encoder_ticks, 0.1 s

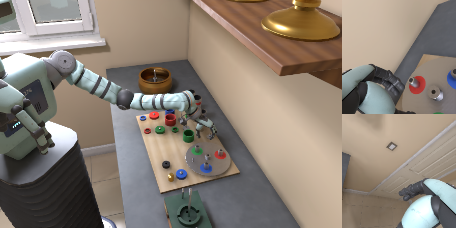R joints 124 67 -70 70 135 -121 73, 497 -262 632, 0 0 -100, 100 0 0, 81, tips 13 -10 103, 18 89 104, 3 90 105. L joints 41 28 3 67 39 -85 44, 622 394 120, 2 -2 -100, -94 -34 -1, 38, tips 13 -14 105, 20 -65 105, 5 -65 105. Torso joints 353. Base. Camera 841 -446 920, -33 71 -62, 91 42 0
3458,2812,1246,2842,3584,671,2876,81,13,-10,103,18,89,104,3,90,105,2513,2372,2082,2810,2495,1076,2545,38,13,-14,105,20,-65,105,5,-65,105,353,0,0,2048

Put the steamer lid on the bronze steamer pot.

3458,2813,1246,2843,3585,670,2878,81,13,-10,103,18,89,104,3,90,105,2568,2351,2042,2695,2460,1159,2509,38,13,-15,105,20,-64,105,5,-65,105,353,0,0,2048
